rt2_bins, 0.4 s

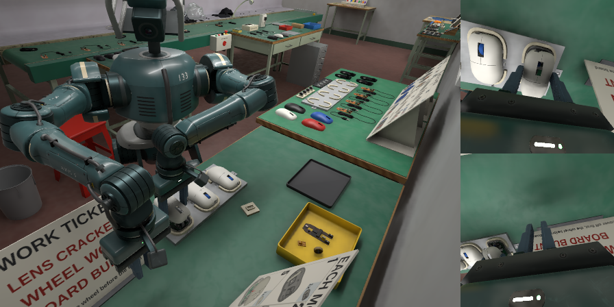R 598 -194 105, -1 -1 -100, 41 -91 0, 16. L 434 -80 66, 0 0 -100, 41 -91 0, 54. Base. Camera 931 -213 601, -71 41 -57, 46 88 7

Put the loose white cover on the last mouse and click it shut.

0 128 128 128 128 128 128 217 128 128 125 128 128 128 158 128 128 128
